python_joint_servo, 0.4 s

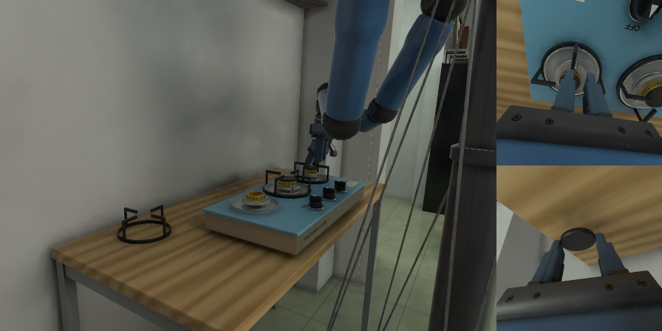R joints 25 27 55 11 -56 -23, 642 -444 52, 46 -5 -88, 11 99 0, 49. L joints -50 22 87 -3 -106 61, 404 -154 160, 7 1 -100, -21 98 -1, 17. Torso joints 775. Base. Camera -281 885 394, 69 -69 -22, -70 -71 2
right.servo_j([0.442, 0.474, 0.952, 0.188, -0.970, -0.403])
right.gripper.move(0.049)
left.servo_j([-0.877, 0.384, 1.513, -0.061, -1.859, 1.072])
left.gripper.move(0.017)
torso.move(0.775)
base.move(0.000, 0.000, 0.000)

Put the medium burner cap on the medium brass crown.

right.servo_j([0.315, 0.237, 1.483, 0.181, -1.268, -0.389])
right.gripper.move(0.039)
left.servo_j([-0.697, 0.226, 1.763, -0.076, -1.935, 0.889])
left.gripper.move(0.022)
